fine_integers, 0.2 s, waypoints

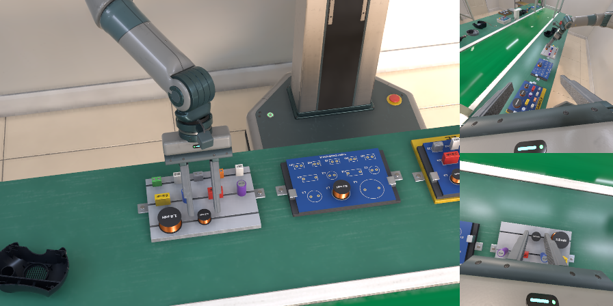R 621 -479 54, 37 0 -93, 0 -100 0, 41. L 547 190 312, 19 -79 -58, -86 -42 29, 128. Base. Camera 1511 -536 1306, -63 8 -77, 15 99 -2
62060,-47867,5407,-30830,29,-5888,4139,54685,18962,31218,20393,-10770,7905,12800,0,0,0

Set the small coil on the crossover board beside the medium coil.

62050,-47865,3478,-30841,13,-6008,4139,54689,18951,31219,20387,-10772,7918,12800,5,21,2
